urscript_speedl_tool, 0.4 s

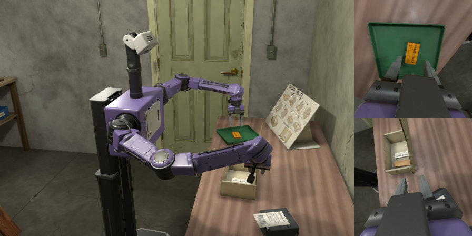R 295 703 1156, 15 77 62, 96 3 -27, 35. L 338 833 1904, 1 99 -14, -100 -1 -9, 59. Base. Camera 1736, -1 38 93, 100 3 0

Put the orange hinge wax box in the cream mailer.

speedl(in_tool([0.000, 0.000, 0.000, 0.00, 0.00, 0.00]), a=5) # right
rq_move(161) # right
speedl(in_tool([-0.013, 0.001, 0.095, 0.00, 0.00, 0.00]), a=5) # left
rq_move(95) # left
set_base([0.000, 0.000, 0.000])
